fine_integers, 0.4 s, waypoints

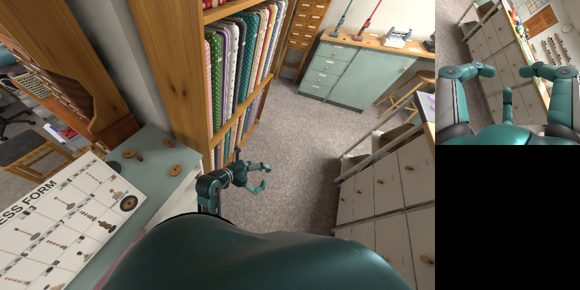R 255 -307 952, -33 -92 -18, -87 23 43, 45, tips 0 -31 137, 26 15 136, -26 15 137. Base. Head -24 52. Camera 99 -30 1462, 56 -25 -79, -41 -91 0
25464,-30694,95224,13292,-11954,5586,4462,0,-3086,13682,2646,1528,13608,-2634,1521,13653,0,0,0,-4211,9101

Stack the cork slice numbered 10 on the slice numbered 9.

25410,-30748,95232,13296,-11960,5593,4492,0,-3084,13696,2632,1562,13600,-2613,1551,13584,-9,-6,1638,-4212,9101
